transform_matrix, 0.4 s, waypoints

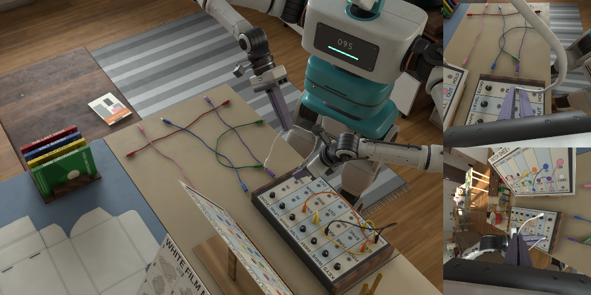R 435 -2 324, 23 67 -71, -22 -67 -71, 2. L 395 42 103, -3 -50 -87, -100 6 0, 11. Base. Camera 1320 452 1325, -53 -41 -75, -62 79 0
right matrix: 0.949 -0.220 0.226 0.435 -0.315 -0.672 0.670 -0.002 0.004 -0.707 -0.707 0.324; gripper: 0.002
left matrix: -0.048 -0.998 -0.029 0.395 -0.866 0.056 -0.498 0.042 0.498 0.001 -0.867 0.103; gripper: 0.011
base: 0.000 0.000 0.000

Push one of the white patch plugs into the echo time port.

right matrix: 0.949 -0.219 0.225 0.435 -0.314 -0.673 0.670 -0.002 0.005 -0.707 -0.707 0.325; gripper: 0.000
left matrix: -0.048 -0.998 -0.029 0.396 -0.866 0.056 -0.498 0.042 0.499 0.002 -0.867 0.099; gripper: 0.000
